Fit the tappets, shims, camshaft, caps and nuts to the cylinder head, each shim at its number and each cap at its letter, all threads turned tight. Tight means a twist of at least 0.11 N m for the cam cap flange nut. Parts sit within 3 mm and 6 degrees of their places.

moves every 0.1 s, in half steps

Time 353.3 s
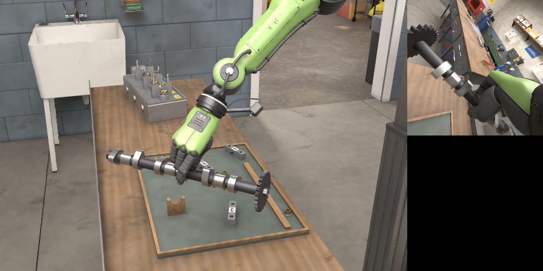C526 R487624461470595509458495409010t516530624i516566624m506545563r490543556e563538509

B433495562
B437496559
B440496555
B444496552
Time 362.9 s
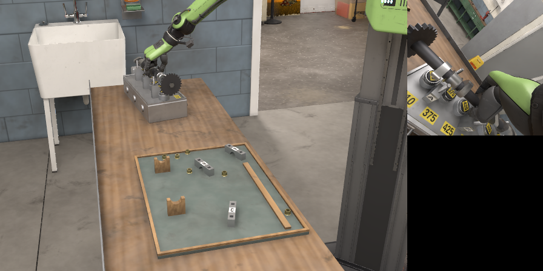C526 R450641685487595528408499461010t515530624i516566625m506545563r490543556e535552667

hold
R501490496500506500500
R501490496500510500500
R501488496500508500500
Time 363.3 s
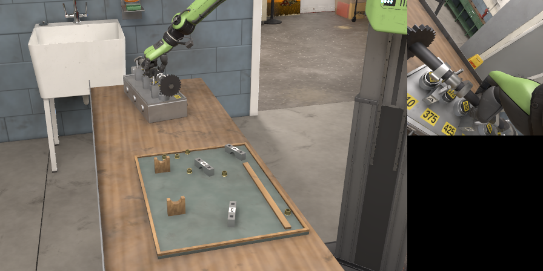C526 R450642685488595528406499465010t514530624i516566625m506545563r490543556e534551666

hold
hold
hold
Rt503533485
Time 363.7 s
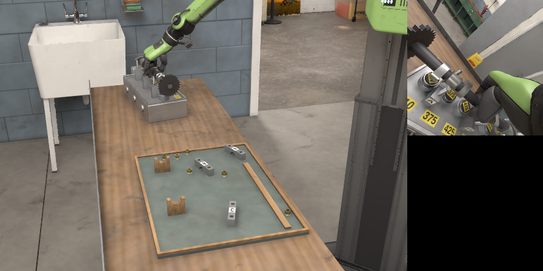C526 R450641684489595528406499466010t514531624i516566625m506545563r490543556e534551666

hold
hold
hold
hold
